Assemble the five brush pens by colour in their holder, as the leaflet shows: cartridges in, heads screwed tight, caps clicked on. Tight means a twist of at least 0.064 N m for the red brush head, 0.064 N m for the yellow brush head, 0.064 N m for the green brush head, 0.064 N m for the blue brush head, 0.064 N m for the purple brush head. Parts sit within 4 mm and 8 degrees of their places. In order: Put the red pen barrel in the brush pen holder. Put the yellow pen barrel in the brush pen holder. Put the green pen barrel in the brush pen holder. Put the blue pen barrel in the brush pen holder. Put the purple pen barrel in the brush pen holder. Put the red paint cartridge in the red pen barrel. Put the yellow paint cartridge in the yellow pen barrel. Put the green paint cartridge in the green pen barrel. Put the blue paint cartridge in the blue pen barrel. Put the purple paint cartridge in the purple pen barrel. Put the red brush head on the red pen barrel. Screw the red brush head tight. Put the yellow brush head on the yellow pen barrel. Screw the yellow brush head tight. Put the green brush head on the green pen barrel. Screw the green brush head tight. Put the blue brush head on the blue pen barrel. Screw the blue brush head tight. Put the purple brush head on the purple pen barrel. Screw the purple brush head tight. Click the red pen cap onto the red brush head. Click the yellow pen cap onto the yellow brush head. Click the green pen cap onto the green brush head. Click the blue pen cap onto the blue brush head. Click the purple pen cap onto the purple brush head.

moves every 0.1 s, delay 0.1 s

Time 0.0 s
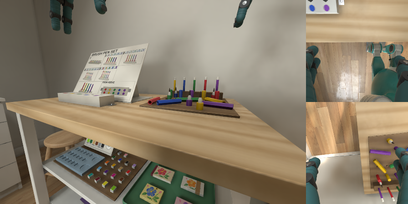C510 R559466305500600499414501551126t500425646i512574647m488574647e602424247 L459466314499600501586501449126t500575645i512426647m488426647e391423289 E530510

hold
R500498500 L500498500
R500494500e502505505 L500494500e498502508
R500488499e503505507 L499489499e497500513
R500483500e502499507 L499484500e497494512
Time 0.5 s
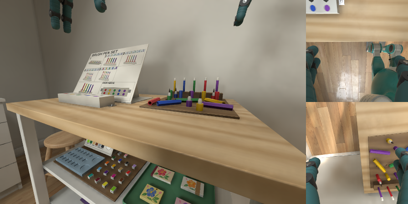C510 R562467306500600499413501550126t500425646i512574647m488574647e605427249 L461467315500600501586501450126t500575645i512426647m488426647e393426291 E530510

R500478500e500493506 L500479500e499488509
R499474499e498490505 L500474500501500500500e500484507
R500472499501500499500e497488504 L500472500e500481503
R500475500e497486503 L499475499e500480501
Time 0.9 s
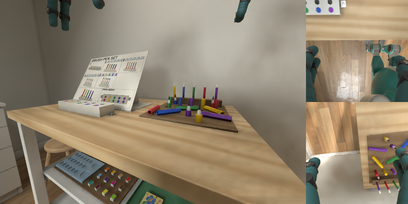C510 R563460305500600500413501550126t500425646i512574647m488574647e606429251 L462461314500600502586501450126t500575645i512426647m488426647e394425294 E530510

R500478500e497485502 L500478499e499479499
R500479500e497484500 L500479500500500499500e499478498
R500478499e497482500 L500478500e499477497
R499477499e496481499 L500477500e499475495
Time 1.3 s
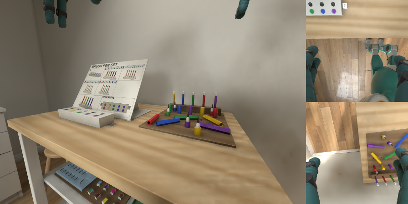C510 R561463304501600500414501550126t500425646i512574647m488574647e603436250 L460464312500600502586501449126t500575645i512426647m488426647e391429293 E530510

R499478500e496482499 L500478500e500474494
R500478500e496483499 L499479499e499474493
R500477500e496481498 L499478499501499500500e499472492
R499477499501500500500e495479496 L500477499e499469490
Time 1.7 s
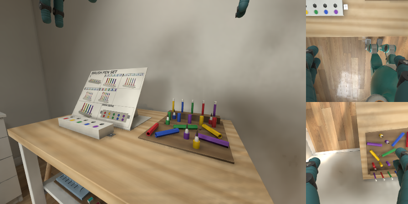C510 R562465302501600501414501550126t500425646i512574647m488574647e603440248 L462466311500600502586501449126t500575645i512426647m488426647e393430289 E530510

R500479499e495480495 L500478499e500468489
R500479499e494481495 L500480500e500468488
R500480500e492481495 L500480500e500467486
R500480500e491481494 L500480500e501465484
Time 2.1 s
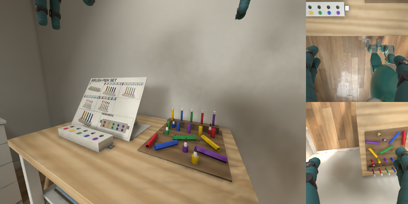C510 R557465301501600501413500550126t500425646i512574647m488574647e595440246 L456466310500600502587501450126t500575645i512426647m488426647e388425283 E530510

R500480500e489482494 L500480500e502464483
R500483500e487484494 L500481500e504463482
R500488501e485486492 L501486501e507462481
R501494502499500500500e486489492 L501492502499500500500e510467483
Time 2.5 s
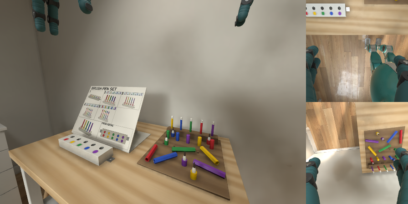C509 R558467301501600501413500550126t500425646i512574647m488574647e592442243 L458468309500600502587501450126t500575645i512426647m488426647e391419275 E530510

R502501503498500501500e490495496 L502498503e508481492
R502507503e497503501 L502503503499500500500
hold
R500497500
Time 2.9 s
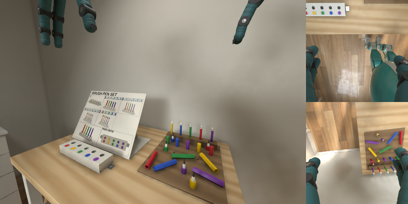C510 R558478300500600499414501551126t500425646i512574647m488574647e586450239 L458478309499600500586501449126t500575645i512426647m488426647e394420270 E530510

hold
L499498498500500500500
hold
B501503502
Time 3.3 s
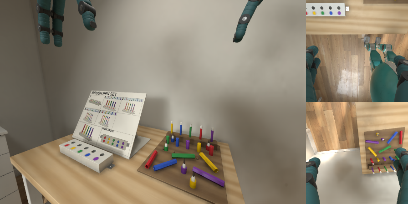C510 R558477299500600499414501551126t500425646i512574647m488574647e587450239 L458477308499600500586501449126t500575645i512426647m488426647e394420270 E530510

B503507505
B504511507
L498500502 B506514509
B507517511
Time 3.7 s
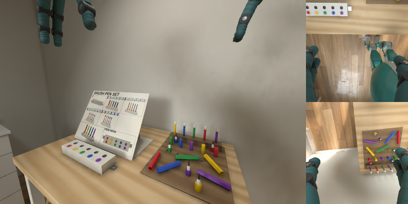C510 R559477302500600499413500550126t500425646i512574647m488574647e587450241 L458477310499600500586501450126t500575645i512426647m488426647e394420272 E530510

B508520514
B509522516
B510525517
B511528519
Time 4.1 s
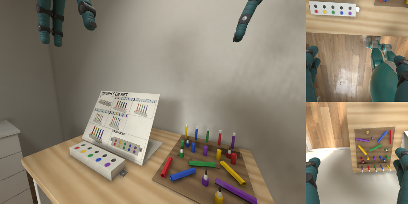C510 R558477301500600499413501550126t500425646i512574647m488574647e588451239 L457478310499600500586501450126t500575645i512426647m488426647e395421270 E530510

B512531521
B513533522
B514535523
B514536524
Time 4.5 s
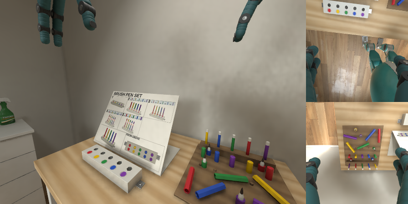C510 R556477303500600499413501549126t500425646i512574647m488574647e587450240 L456477310499600500587501451126t500575645i512426647m488426647e394420270 E530510

B514537526
B515539526
B516539526
B516540527
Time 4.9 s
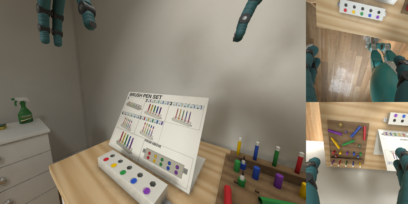C510 R552474299500600499413501549126t500425646i512574647m488574647e584447236 L452474306499600500587501451126t500575645i512426647m488426647e390417266 E530510

B515540527
B515540527
B515539526
B515538526
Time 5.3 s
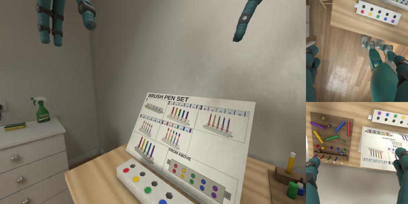C510 R557475303500600499413501550126t500425646i512574647m488574647e588449240 L456476311499600500587501450126t500575645i512426647m488426647e395419271 E530510

B514537525
B514536524
B514534523
B513532522
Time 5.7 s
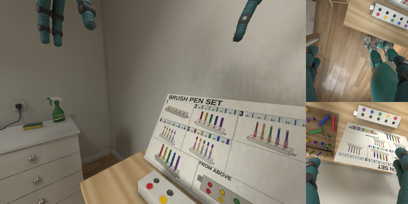C510 R560479304500600499412501548126t500425646i512574647m488574647e592452242 L459479309499600500588501452126t500575645i512426647m488426647e398422268 E530510

B511529520
B510527518
B510524517
B509522515
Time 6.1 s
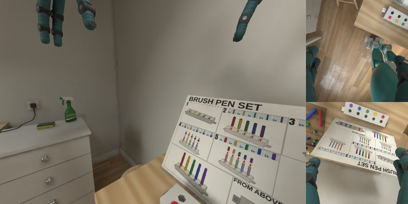C510 R558476300500600499414501551126t500425646i512574647m488574647e586449239 L457476309499600500586501449126t500575645i512426647m488426647e393420271 E530510

B507519513
B506516510
B505512508
B504508506
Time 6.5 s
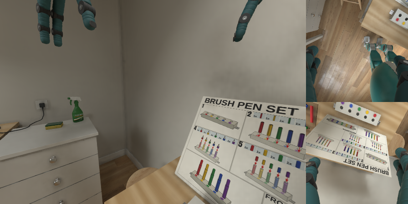C510 R558476300501600499413501550126t500425646i512574647m488574647e588449239 L458476309500600500587501450126t500575645i512426647m488426647e395420269 E530510

B502505504
L501500499
hold
hold
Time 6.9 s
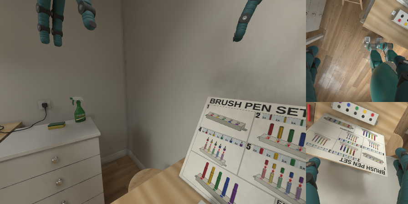C510 R559478296500600499414501551126t500425646i512574647m488574647e588451235 L458478305499600500586501449126t500575645i512426647m488426647e394422266 E530510

hold
hold
hold
hold
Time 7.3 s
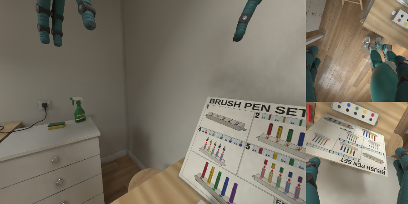C510 R559478296500600499414501550126t500425646i512574647m488574647e588451235 L458478305499600500586501449126t500575645i512426647m488426647e394422266 E530510

hold
E497501
E481509
E451524
E417541
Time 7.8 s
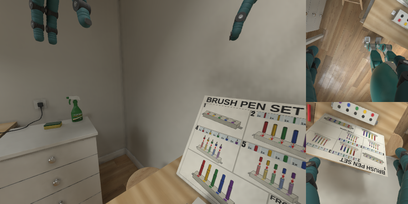C511 R557478297500600499413501549126t500425646i512574647m488574647e587451237 L457478304499600500587501451126t500575645i512426647m488426647e393421264 E528511

E387555
E368564
E363567
E375561
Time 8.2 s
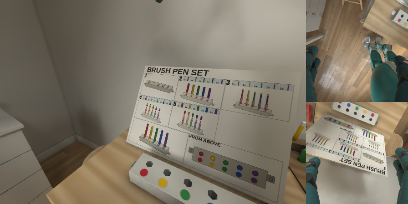C523 R521471318501600500400501509126t500425646i512574647m488574647e573445276 L426472284499600500600501490126t500575645i512426647m488426647e384415222 E501524

E400549
E436531
hold
hold
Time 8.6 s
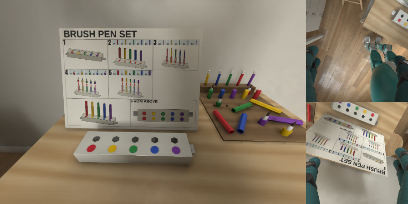C535 R478465317501600500407501464126t500425646i512574647m488574647e544438302 L409465244499600500593501536126t500575645i512426647m488426647e399409170 E477536

hold
hold
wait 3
R500501500
R500502500499500501500
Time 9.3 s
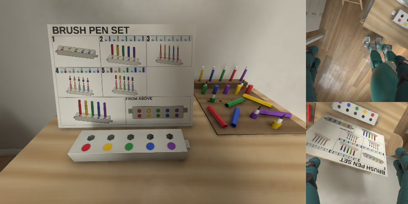C536 R474464316501600500408501460126t500425646i512574647m488574647e540438304 L408465241499600500592501540126t500575645i512426647m488426647e401408166 E476537

R500503499498501502500
R500505498497501502500
R500507498496501503500
R500509498495501504500e505515506
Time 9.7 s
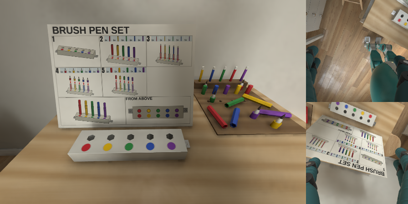C536 R474466316498600497408497461126t500425646i512574647m488574647e541439305 L408465241499600500592501540126t500575645i512426647m488426647e401408166 E476537

R500510497493502505500e506519507
R501512497492503506500e508520507
R502511497491503507500e511521506
R503511496490504508500e513523506
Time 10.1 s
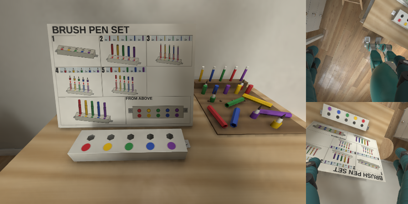C536 R474470314490599487408486465126t500425646i512574647m488574647e544446308 L408465240499600500592501540126t500575645i512426647m488426647e401408166 E476537

R503512496489504508500e514527507
R505512497489505509500e516529506
R507512497488507509500e518532505
R509508497487508510500e520532503
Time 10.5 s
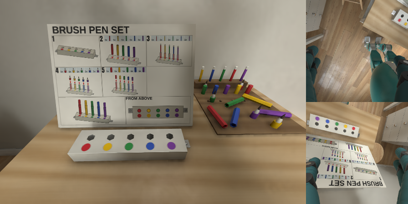C536 R475475312476593473408469475126t500425646i512574647m488574647e550458311 L408465241499600500592501540126t500575645i512426647m488426647e401408166 E476537

R511510498486508510500e522535502
R514508500486509510500e524535499
R516507501486511510500e527536497
R519506502486512511500e529537494
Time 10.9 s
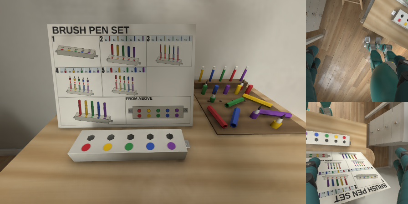C536 R480479311458581460412452495126t500425646i512574647m488574647e560472311 L408465240499600500592501540126t500575645i512426647m488426647e401408166 E476537

R523506503485513511500e531538491
R527503505485514510500e533536488
R530503505485514509500e533535485
R533503505486515509500e535534482
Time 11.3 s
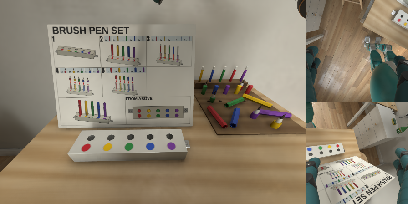C536 R490480313437563455423441524126t500425646i512574647m488574647e573488307 L408465241499600500592501540126t500575645i512426647m488426647e401408166 E476537

R536502505487516509500e537532478
R538502504487516508500e537530474
R541501502487516508500e538526472
R542501501488517507500e538524469
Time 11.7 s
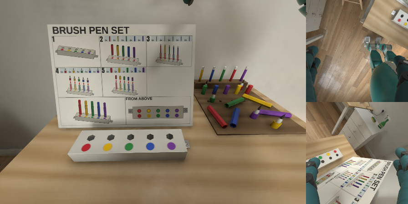C536 R505480314420546462441439553126t500425646i512574647m488574647e589502298 L408465240499600500592501540126t500575645i512426647m488426647e401408166 E476537

R543501499488517506500
R543498497489516505500
R542500495490516503500
R541502493490516502500
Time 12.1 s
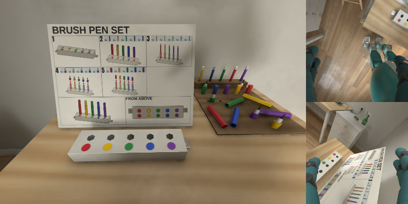C536 R524480314408533478462446575126t500425646i512574647m488574647e605511283 L408465240499600500592501540126t500575645i512426647m488426647e401408166 E476537

R539504492490515501500e533506460
R536506492490515500500e532502460
R535509491490514499500e529500459
R533513492490514497500e525499459
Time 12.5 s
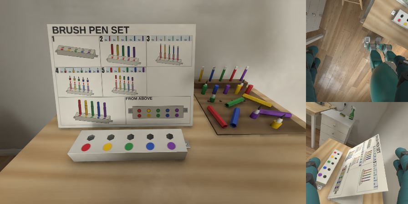C536 R540482311405530495482458589126t500425646i512574647m488574647e620514266 L408465241499600500592501540126t500575645i512426647m488426647e401408166 E476537

R532515493490514497500e522496460
R531517493489513496500e521495460
R530517492489513496500e518493462
R528515492490512495500e517491463
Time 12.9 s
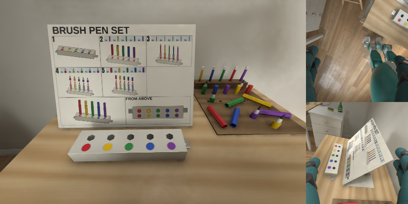C536 R554489308407535510500473596126t500425646i512574647m488574647e630513248 L408465241499600500592501540126t500575645i512426647m488426647e401408166 E476537

R527515491491511495500e515489465
R526514491491511495500e513488467
R525512490492511495500e512485467
R523510490493510495500e510486470
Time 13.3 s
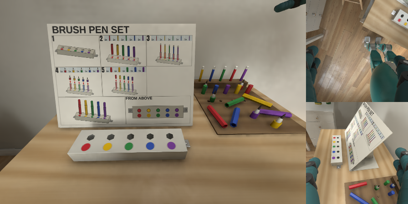C536 R566495304412544520516486598126t500425646i512574647m488574647e636508233 L408465241499600500592501540126t500575645i512426647m488426647e401408166 E476537

R522509490493509495500e509485471
R520508491493509495500e508483475
R517505492494508495500e507484478
R515504492495507496500e505486481
